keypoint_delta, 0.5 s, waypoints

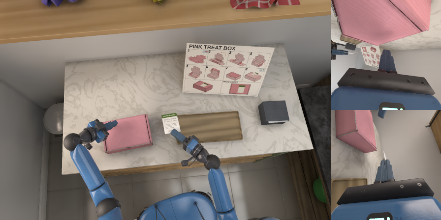R 36 1152 264, -76 7 65, -2 -100 9, 0. L -253 1155 308, 62 59 51, -64 0 77, 0. Base. Camera 1292, 0 95 31, 100 0 0

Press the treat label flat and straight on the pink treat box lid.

R351494486497502494496511494 L500500500497500503503500496 B500500500
